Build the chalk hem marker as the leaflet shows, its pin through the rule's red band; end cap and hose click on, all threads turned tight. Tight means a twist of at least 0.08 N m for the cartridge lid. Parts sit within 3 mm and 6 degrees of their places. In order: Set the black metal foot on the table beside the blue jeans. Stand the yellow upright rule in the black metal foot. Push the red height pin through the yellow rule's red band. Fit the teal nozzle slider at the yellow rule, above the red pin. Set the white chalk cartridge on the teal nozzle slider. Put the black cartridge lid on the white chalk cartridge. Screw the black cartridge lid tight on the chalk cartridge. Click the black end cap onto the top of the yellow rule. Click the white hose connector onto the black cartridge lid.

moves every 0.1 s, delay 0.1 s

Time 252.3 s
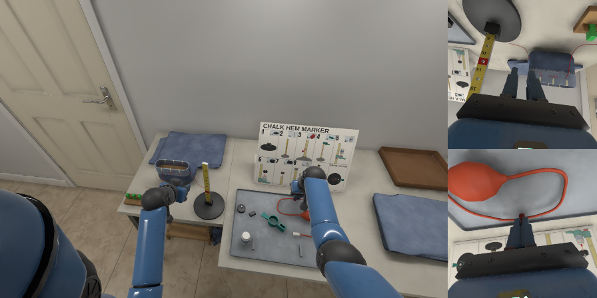C546 R580712376502597524400500510005e565634287 L460685372522571567405500530022e451658254

R500500500500500500504
hold
hold
R500499500
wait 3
R500493504
R501486508
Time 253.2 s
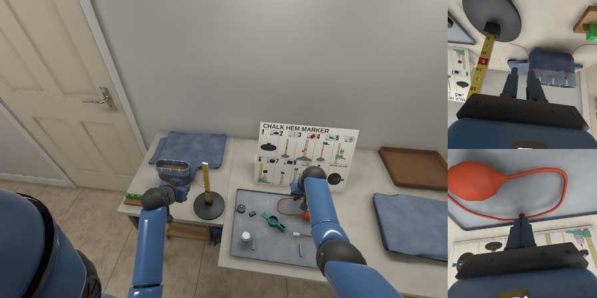C546 R580711377502597524400500510005e565633287 L460685372522571567405500530022e451658254

R501482508
R501482506
R500481503
R500481500
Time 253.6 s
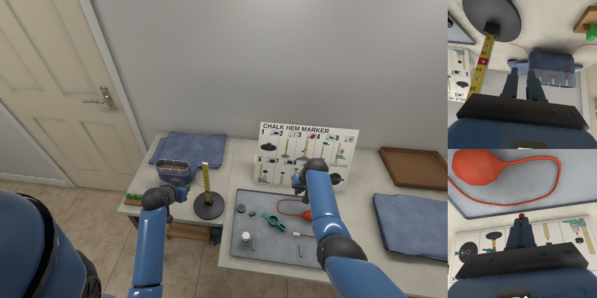C546 R580703380502597524400500510005e565632288 L460685372522571567405500530022e451658254

R500489499
hold
hold
hold
hold
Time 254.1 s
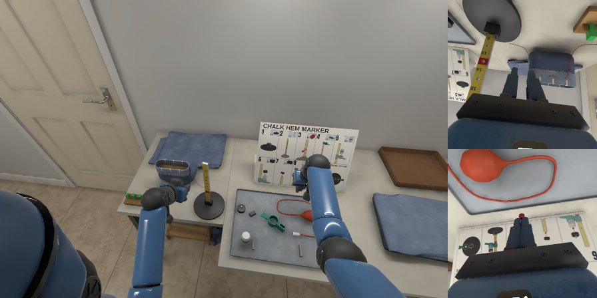C546 R580700380502597524400500510005e565633288 L460685372522571567405500530022e451658254

R489497494498501508500 L511501494500508498500
R477495487495502517500 L524503486500516496504
R468493482492503524500 L534505480501523494500
R461491478490503529500 L541505476502528492506
